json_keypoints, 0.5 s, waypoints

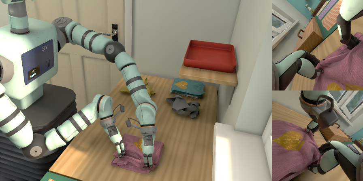R 471 -64 29, 14 7 -99, 62 -79 3, 34, tips 13 16 104, 18 63 105, 3 63 105. L 596 -86 24, 11 0 -99, -34 94 -4, 4, tips 13 -33 103, 19 -49 105, 4 -48 105. Base. Camera 719 -689 723, -24 82 -52, 95 30 2
{"right": {"points": [454.1, -72.3, 148.0, 454.5, -42.7, 28.6, 487.8, -85.3, 30.4], "thumb": [12.6, 16.1, 104.3], "index": [17.8, 62.7, 105.2], "middle": [3.1, 62.8, 105.0]}, "left": {"points": [582.6, -85.7, 143.1, 591.7, -74.6, 23.4, 599.6, -96.7, 24.3], "thumb": [12.7, -32.8, 103.3], "index": [19.0, -49.4, 105.0], "middle": [4.0, -48.4, 104.6]}, "base": [0.0, 0.0, 0.000]}

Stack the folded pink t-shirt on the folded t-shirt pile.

{"right": {"points": [448.0, -83.9, 184.2, 446.6, -51.9, 64.7, 483.5, -99.2, 66.7], "thumb": [12.5, 12.9, 104.3], "index": [17.8, 65.3, 105.2], "middle": [3.1, 66.0, 105.0]}, "left": {"points": [582.5, -85.7, 142.9, 592.2, -76.0, 23.2, 599.1, -95.2, 24.0], "thumb": [14.6, -50.2, 95.9], "index": [17.0, -36.6, 99.7], "middle": [4.1, -41.9, 101.6]}, "base": [0.0, -0.1, 0.000]}
